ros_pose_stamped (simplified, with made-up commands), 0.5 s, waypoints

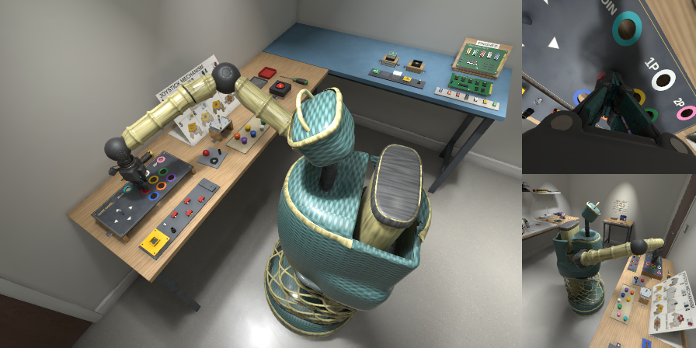R 787 110 76, -1 0 -100, 33 -94 -1, 0. Base. Camera 28 513 980, 27 -55 -79, -93 -37 -5
pose: {position: {x: 0.7869, y: 0.1103, z: 0.0762}, orientation: {x: -0.986, y: -0.167, z: 0.003, w: 0.003}}
gripper: {position: 0.0000}
base: {forward: 0.0000, left: 0.0000, turn_left: 0.000}

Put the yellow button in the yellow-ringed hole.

pose: {position: {x: 0.7866, y: 0.1101, z: 0.1791}, orientation: {x: -0.986, y: -0.167, z: 0.004, w: 0.002}}
gripper: {position: 0.0003}
